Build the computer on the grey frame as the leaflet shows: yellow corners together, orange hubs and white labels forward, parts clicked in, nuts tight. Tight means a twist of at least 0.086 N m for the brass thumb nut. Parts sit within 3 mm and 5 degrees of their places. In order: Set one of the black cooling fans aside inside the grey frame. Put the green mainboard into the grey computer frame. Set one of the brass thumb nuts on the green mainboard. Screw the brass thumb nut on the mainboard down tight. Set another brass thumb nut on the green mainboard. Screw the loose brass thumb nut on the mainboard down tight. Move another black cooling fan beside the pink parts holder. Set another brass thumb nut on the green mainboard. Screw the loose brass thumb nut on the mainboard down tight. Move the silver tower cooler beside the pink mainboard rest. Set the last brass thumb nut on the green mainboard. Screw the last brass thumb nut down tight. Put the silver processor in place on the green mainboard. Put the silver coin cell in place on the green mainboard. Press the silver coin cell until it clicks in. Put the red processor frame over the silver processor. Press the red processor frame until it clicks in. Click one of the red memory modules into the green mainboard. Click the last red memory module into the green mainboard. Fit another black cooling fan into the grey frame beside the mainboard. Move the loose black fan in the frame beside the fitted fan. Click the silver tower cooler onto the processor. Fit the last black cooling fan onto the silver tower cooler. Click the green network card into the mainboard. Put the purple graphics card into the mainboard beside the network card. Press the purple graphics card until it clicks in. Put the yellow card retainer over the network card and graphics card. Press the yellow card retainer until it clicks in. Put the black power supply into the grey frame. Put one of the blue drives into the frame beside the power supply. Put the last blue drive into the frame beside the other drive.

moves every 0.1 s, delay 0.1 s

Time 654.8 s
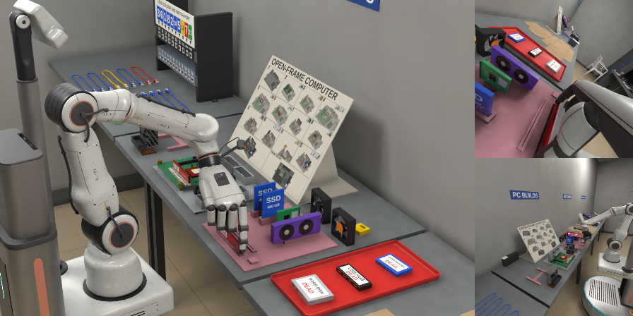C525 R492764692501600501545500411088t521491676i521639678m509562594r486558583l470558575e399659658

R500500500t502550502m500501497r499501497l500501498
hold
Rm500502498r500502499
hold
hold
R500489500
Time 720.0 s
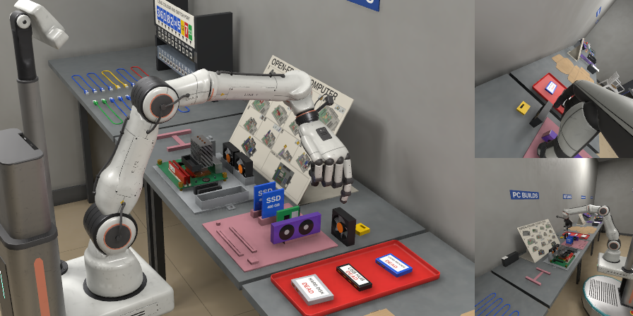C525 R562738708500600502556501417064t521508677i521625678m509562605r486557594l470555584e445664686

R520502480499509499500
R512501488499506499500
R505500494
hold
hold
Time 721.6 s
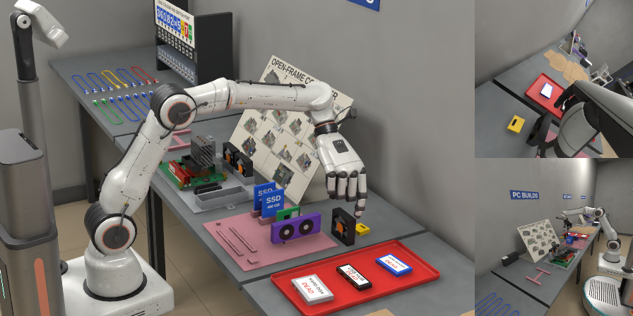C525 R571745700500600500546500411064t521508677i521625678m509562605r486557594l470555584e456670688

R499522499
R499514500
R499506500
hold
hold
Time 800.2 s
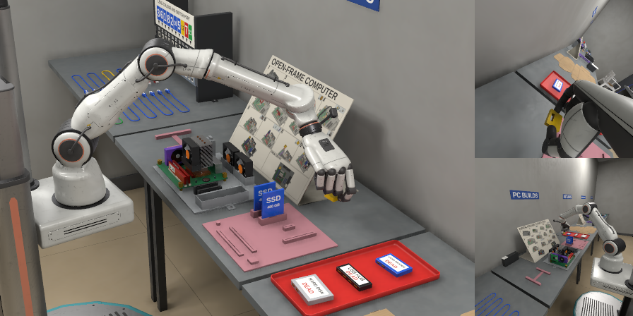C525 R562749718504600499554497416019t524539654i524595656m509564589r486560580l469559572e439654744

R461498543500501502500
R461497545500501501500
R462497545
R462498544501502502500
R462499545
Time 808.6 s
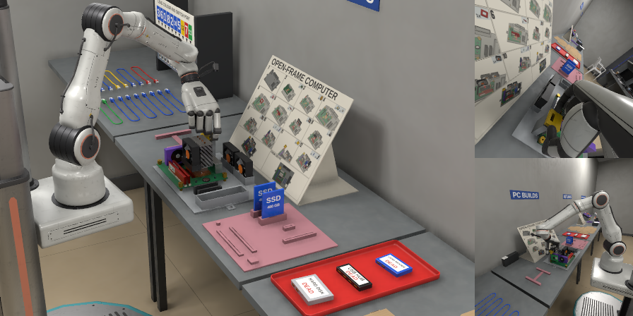C525 R471750825501600499546499411019t524538654i524594656m509564589r486560580l469559572e399639776

hold
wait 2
R500497498
R500494498
R500493499
R500493499
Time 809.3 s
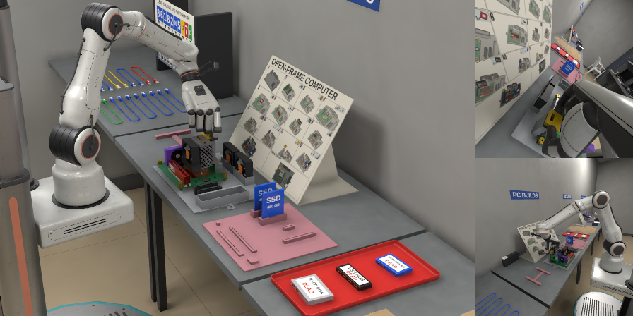C525 R471749824501600499546499411019t524538654i524594656m509564589r486560580l469559572e399638776

hold
hold
hold
hold
R499501500500500501500
R499502501
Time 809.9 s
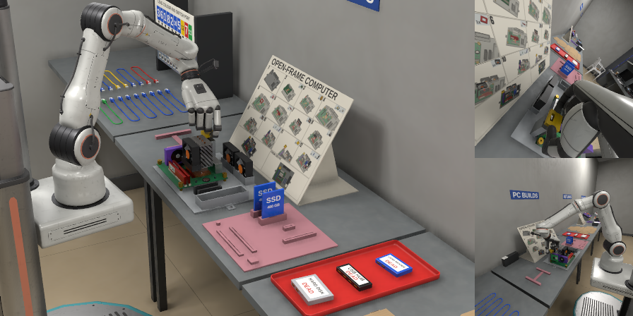C525 R471748824501600499546499411019t524538654i524594656m509564589r486560580l469559572e398638775

R500503500
R499503499501500500500
R499502499
R500502499
R500503499
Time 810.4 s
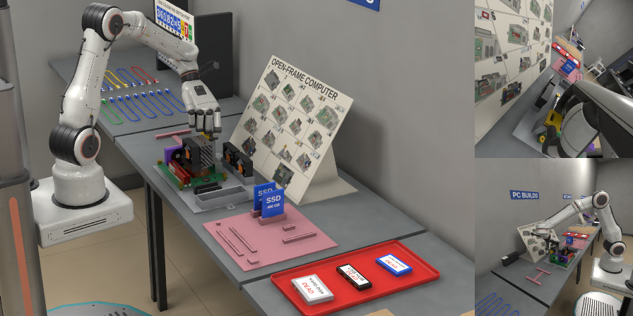C525 R471749825500600500546500411019t524538654i524594656m509564589r486560580l469559572e399639776

R499503499
R499503499
R500504499
R500505499
R500499499
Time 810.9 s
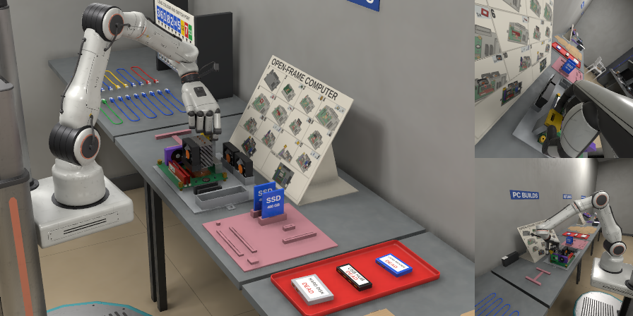C525 R471750825501600500546500411019t524539654i524594655m509564589r486560580l469559572e399639776

hold
hold
hold
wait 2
R499497500
R499494500
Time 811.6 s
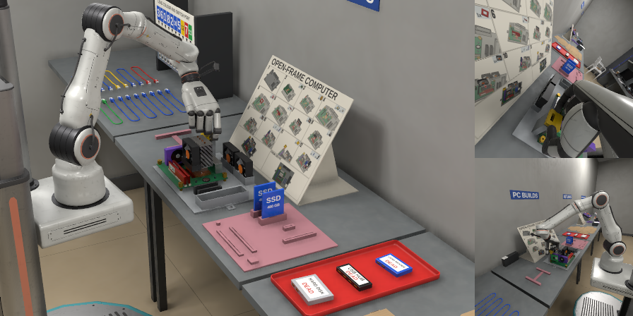C525 R471750825501600500546500411019t524539654i524594656m509564589r486560580l469559572e399639776

R500493499
R500494499
R500496499
hold
hold
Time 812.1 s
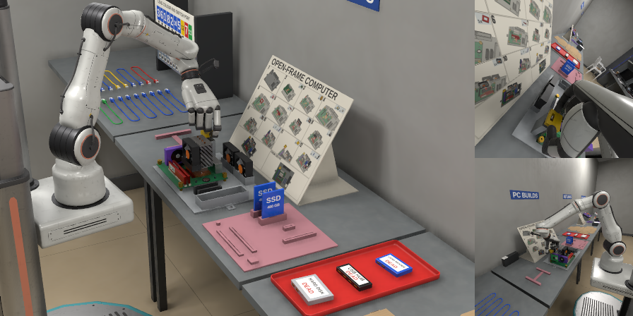C525 R471748825500600500546500411019t524539654i524594656m509564589r486560580l469559572e399638775

hold
R500500498
R501501498
R501502498
R501503499
R500503499
R499502499
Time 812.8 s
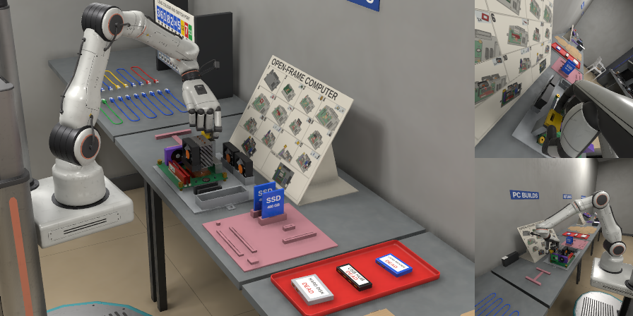C525 R471749825500600500546500411019t524539654i524594656m509564589r486560580l469559572e399639776

R499502498
R500502499
R500502499
R500503499
R500505499
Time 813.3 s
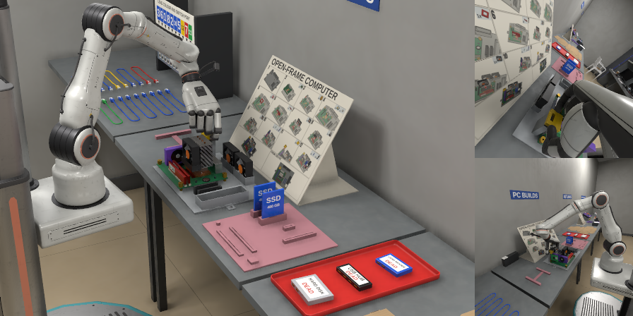C525 R471750825501600500546500411019t524539654i524594655m509564589r486560580l469559572e399639776

R500505499
R500499499
hold
hold
hold
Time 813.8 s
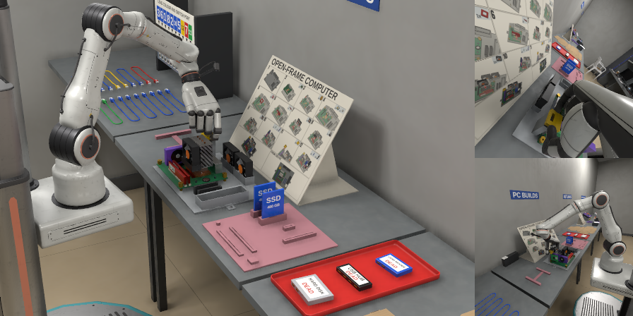C525 R471750825501600500546500411019t524538654i524594655m509564589r486560580l469559572e399639776

hold
hold
R500497499
R501494499
R501493500
R500494499
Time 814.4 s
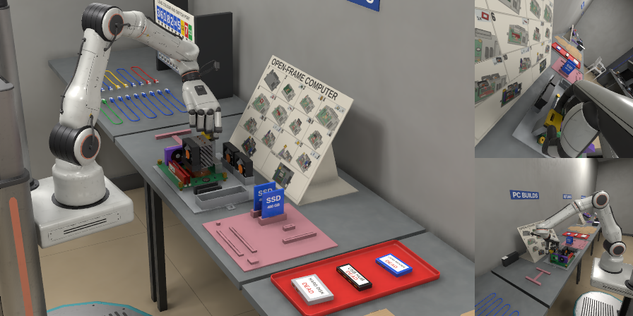C525 R471749825500600500546500411019t524539654i524594656m509564589r486560580l469559572e399639776

R499496499
hold
hold
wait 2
R499501498
R498502498
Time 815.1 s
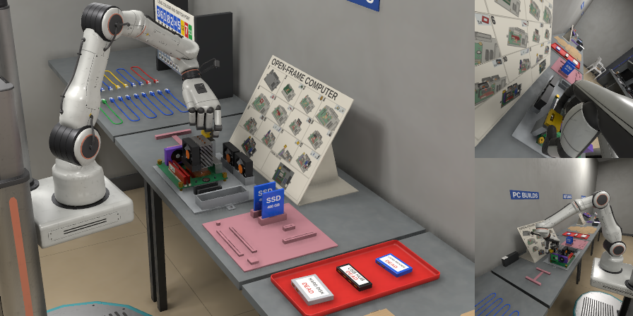C525 R471748825500600500546500411019t524539654i524594656m509564589r486560580l469559572e399638775

R498502498
R499501498
R499502498
R499502499
R499502499
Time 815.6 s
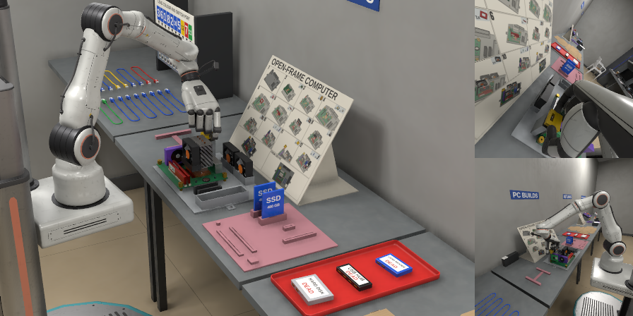C525 R471749824500600500546500411019t524539654i524594656m509564589r486560580l469559572e399638775

R500502499
R500502499
R500502499
R500503499
R499504499
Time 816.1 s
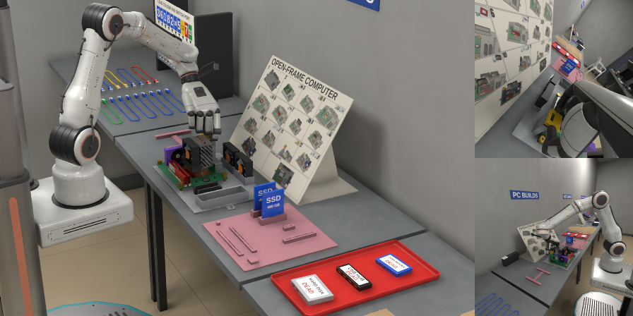C525 R471751825500600500546500411019t524539654i524594656m509564589r486560580l469559572e399639776

R499503498
R499502498
R499503498
R499504499
hold
R500499499
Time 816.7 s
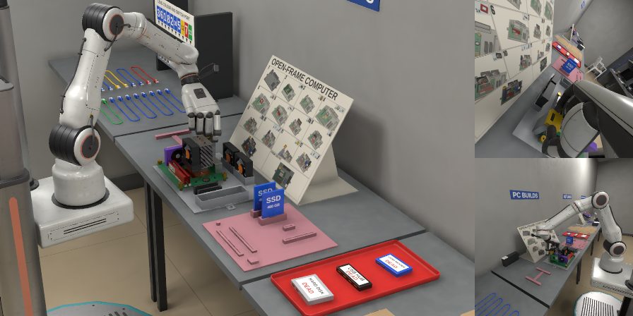C525 R471752825501600500546500411019t525539654i524594655m509564589r486560580l469559572e399639776

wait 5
R499500498t501506498i501495499
Rt500501500i500499500
Rt500499500i500501500
Rt500499500i500501500
Rt500498500i500502500
Rt499498500
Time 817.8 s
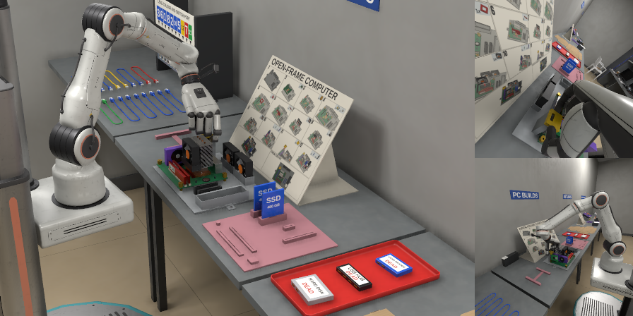C525 R471751825500600500546500411021t525537654i524596656m509564589r486560580l469559572e399639776

Ri499502500
Ri500501500
Ri500501500m500498507r500500505l501498505
Rm500499508r500498505l500498505
Rm500500509r500498510l501497508
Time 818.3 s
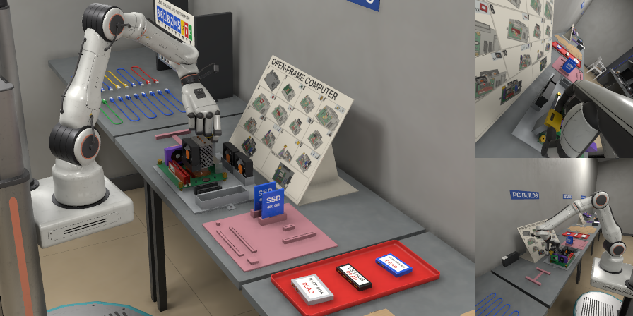C525 R471752824500600500546500411024t524535654i524598656m509563591r486560581l469559573e399639776

Rm500500508l500499505
Rm500499507r500499506l500500504
R500498499t500499501l500500502
R500494499m500500502r500500503l501500502
R501490500l501500502
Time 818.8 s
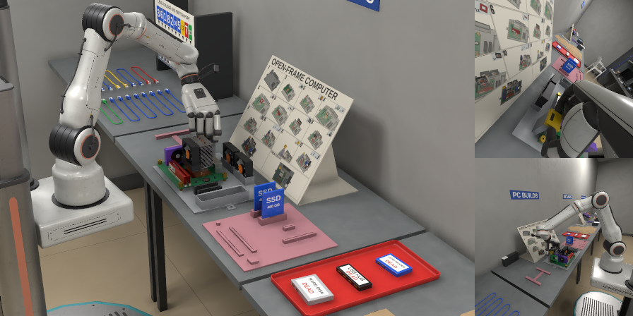C525 R471752824500600500546500411024t524535654i524598656m509562604r486557592l469556582e399639776

R504488501498500499500m500500501l501500502
R506489501497500499500l500499502
Rl500499501
R501498500
hold
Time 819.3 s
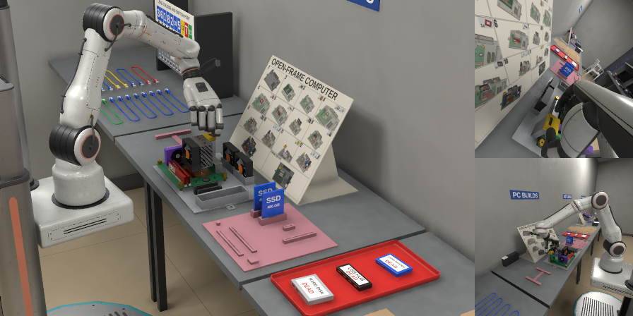C525 R472747825501600497546497411025t524534655i524598656m509562605r486557594l470555585e399639777

Rt500505500i500497501
Rt501511500i501491501
Rt500512500i501489501
Rt500503498i500497498m500500499r500500499l501500499
Rt500494499i500499499m499500500r499500500l501500500
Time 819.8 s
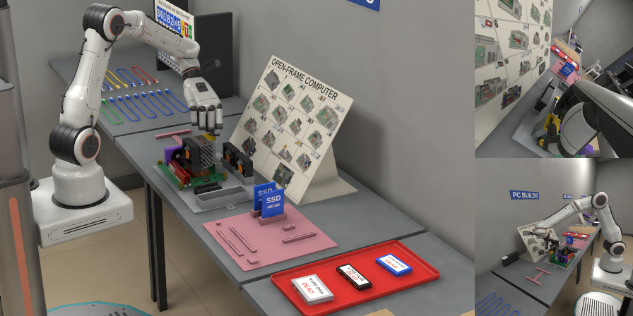C525 R473747825501600497546497411009t524545655i525589657m509562605r486557594l470555585e400639777

Rt500498500i500497500
Rt500502501m500500501
Rt500506500
Rt501505498i501496498m500501500
Rt501512495i502488494m500500496r500500496l500501497
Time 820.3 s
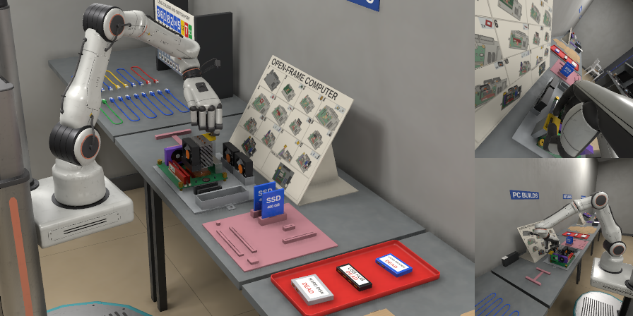C525 R473747825501600497546497411008t524545654i525587657m509561605r485557594l470555585e399639777

Rt500501500i500499500m500501500r501500500l500501500
Rt500501500i500499500m500500501r501500500l501500500
Rt500496503i499506503m500500503r500500502l500499502
Rt500498502
hold
